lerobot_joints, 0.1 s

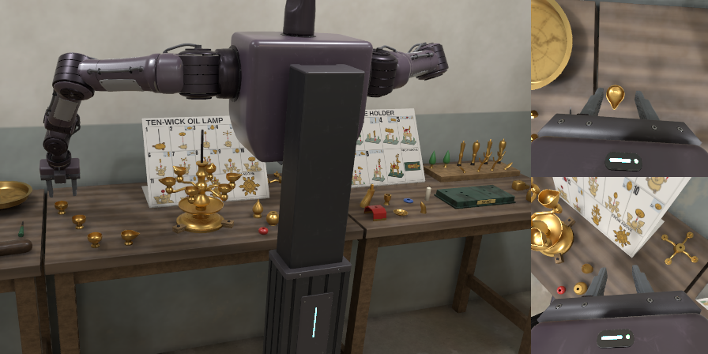R joints 96 64 -122 119 -32 -12 -91, 474 -166 955, 37 38 -85, 72 -70 0, 45. L joints 81 61 -122 60 -30 13 -82, 570 532 852, 38 -2 -93, -6 -100 0, 57. Torso joints 811. Base. Camera -1130 516 1536, 87 -34 -35, -34 -94 6
{"right_j1.pos": 96.1, "right_j2.pos": 64.3, "right_j3.pos": -122.3, "right_j4.pos": 118.7, "right_j5.pos": -31.9, "right_j6.pos": -11.6, "right_j7.pos": -90.8, "right_grip.pos": 41, "left_j1.pos": 81.5, "left_j2.pos": 61.1, "left_j3.pos": -122.3, "left_j4.pos": 60.3, "left_j5.pos": -29.6, "left_j6.pos": 12.6, "left_j7.pos": -82.2, "left_grip.pos": 52, "t1.pos": 811.3, "forward.pos": 0.0, "left.pos": 0.0, "turn_left.pos": 0.0}

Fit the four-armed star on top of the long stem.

{"right_j1.pos": 91.7, "right_j2.pos": 60.7, "right_j3.pos": -121.6, "right_j4.pos": 105.8, "right_j5.pos": -25.6, "right_j6.pos": -4.0, "right_j7.pos": -97.1, "right_grip.pos": 41, "left_j1.pos": 81.5, "left_j2.pos": 61.0, "left_j3.pos": -122.3, "left_j4.pos": 60.3, "left_j5.pos": -29.6, "left_j6.pos": 12.7, "left_j7.pos": -82.3, "left_grip.pos": 52, "t1.pos": 811.3, "forward.pos": 0.0, "left.pos": 0.0, "turn_left.pos": 0.0}
